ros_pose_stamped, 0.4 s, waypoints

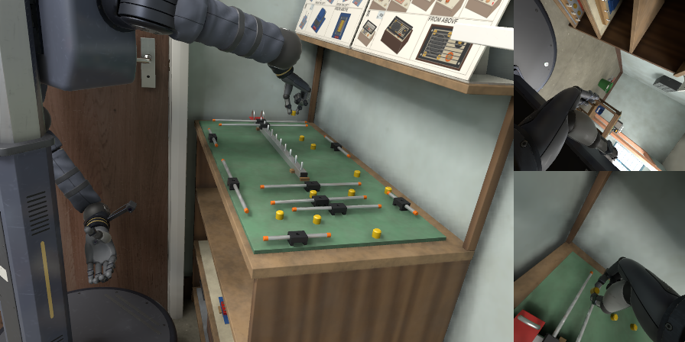R 714 -192 879, 0 0 -100, 81 -59 0, 4, tips 15 32 124, 16 58 125, 7 44 70, -10 40 62, -21 40 56. L 0 -103 621, -67 -57 48, 5 61 79, 96, tips 15 12 123, 21 -106 124, 4 -106 125, -13 -107 122, -28 -104 102. Base. Camera -488 -865 1217, 77 51 -38, 58 -81 9
right_pose: {position: {x: 0.7135, y: -0.1916, z: 0.8794}, orientation: {x: 0.890, y: 0.455, z: 0.002, w: 0.000}}
right_gripper: {position: 0.0037}
right_thumb: {thumb_x: 0.0154, thumb_y: 0.0322, thumb_z: 0.1240}
right_index: {index_x: 0.0162, index_y: 0.0582, index_z: 0.1254}
right_middle: {middle_x: 0.0067, middle_y: 0.0436, middle_z: 0.0705}
right_ring: {ring_x: -0.0098, ring_y: 0.0405, ring_z: 0.0624}
right_little: {little_x: -0.0210, little_y: 0.0397, little_z: 0.0562}
left_pose: {position: {x: -0.0003, y: -0.1032, z: 0.6210}, orientation: {x: 0.403, y: -0.312, z: -0.178, w: 0.842}}
left_gripper: {position: 0.0960}
left_thumb: {thumb_x: 0.0150, thumb_y: 0.0120, thumb_z: 0.1231}
left_index: {index_x: 0.0211, index_y: -0.1057, index_z: 0.1242}
left_middle: {middle_x: 0.0040, middle_y: -0.1062, middle_z: 0.1253}
left_ring: {ring_x: -0.0126, ring_y: -0.1069, ring_z: 0.1215}
left_little: {little_x: -0.0281, little_y: -0.1044, little_z: 0.1022}
base: {forward: 0.0000, left: 0.0000, turn_left: 0.000}

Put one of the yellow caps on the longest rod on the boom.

right_pose: {position: {x: 0.6601, y: -0.1249, z: 0.8815}, orientation: {x: 0.835, y: 0.551, z: 0.002, w: 0.000}}
right_gripper: {position: 0.0000}
right_thumb: {thumb_x: 0.0161, thumb_y: 0.0427, thumb_z: 0.1207}
right_index: {index_x: 0.0179, index_y: 0.0468, index_z: 0.1222}
right_middle: {middle_x: 0.0067, middle_y: 0.0437, middle_z: 0.0655}
right_ring: {ring_x: -0.0098, ring_y: 0.0405, ring_z: 0.0584}
right_little: {little_x: -0.0213, little_y: 0.0408, little_z: 0.0527}
base: {forward: 0.0000, left: 0.0000, turn_left: 0.001}
